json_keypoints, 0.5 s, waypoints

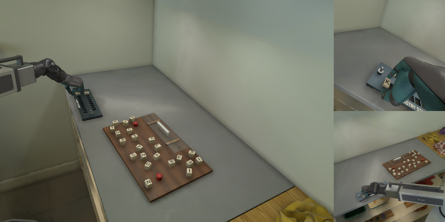R 654 293 30, 11 20 -97, 96 -27 6, 14, tips 15 24 121, 16 72 123, 6 35 85, -8 30 76, -18 32 67. Base. Camera 218 -823 654, 60 59 -54, 72 -69 6
{"arm": {"points": [640.7, 268.4, 146.8, 637.9, 297.5, 29.1, 671.0, 288.1, 31.1], "thumb": [15.1, 24.2, 121.5], "index": [15.6, 71.9, 122.8], "middle": [6.5, 35.4, 85.0], "ring": [-8.3, 30.2, 75.6], "little": [-18.2, 31.8, 67.4]}, "base": [0.0, 0.0, 0.000]}

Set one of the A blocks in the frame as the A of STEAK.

{"arm": {"points": [640.3, 227.5, 179.1, 637.5, 256.7, 61.5, 670.6, 247.2, 63.4], "thumb": [15.1, 23.6, 122.3], "index": [15.5, 72.0, 122.8], "middle": [6.4, 36.2, 86.8], "ring": [-8.4, 30.4, 76.9], "little": [-18.3, 32.5, 69.5]}}
